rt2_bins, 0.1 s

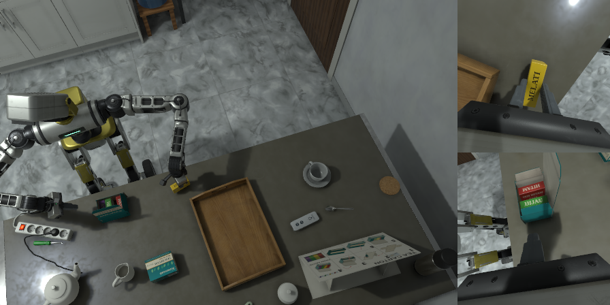R 368 -126 137, 5 57 -82, 100 -10 0, 0. L 415 367 72, 2 -9 -100, -98 -19 0, 28. Base. Camera 1165 413 1784, -42 13 -90, 37 93 -4

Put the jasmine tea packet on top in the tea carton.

0 128 128 128 128 128 128 254 124 115 141 131 128 144 203 128 128 128
